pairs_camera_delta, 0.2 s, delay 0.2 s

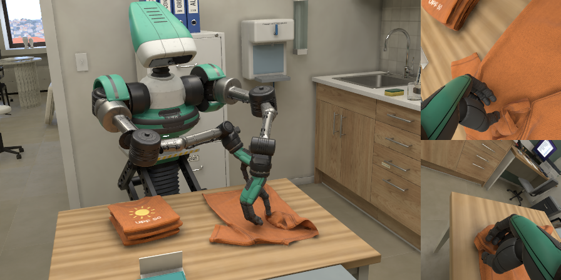R 158 154 1609, 5 96 29, 93 6 -36, 22, tips 15 29 124, 21 66 126, 3 67 125, -13 68 122, -29 68 110. L 162 230 1330, 51 82 27, 84 -54 2, 20, tips 15 -31 124, 21 -65 126, 3 -66 127, -13 -66 122, -29 -69 111. Base. Camera 641, -4 -96 -28

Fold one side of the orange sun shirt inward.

R: position x=-9 y=-3 z=+3 rotation rx=+0.0 ry=+0.0 rz=+0.1 grip=+12 thumb thumb_x=+0 thumb_y=-7 thumb_z=+0 index index_x=+0 index_y=+6 index_z=+0 middle middle_x=+1 middle_y=+5 middle_z=+0 ring ring_x=+1 ring_y=+4 ring_z=-1 little little_x=+1 little_y=+6 little_z=-1 | L: position x=-9 y=+3 z=-2 rotation rx=-0.9 ry=-2.6 rz=+3.9 grip=+15 thumb thumb_x=+0 thumb_y=+9 thumb_z=+0 index index_x=+0 index_y=-7 index_z=-1 middle middle_x=+1 middle_y=-6 middle_z=-1 ring ring_x=+0 ring_y=-6 ring_z=-1 little little_x=+1 little_y=-5 little_z=-1
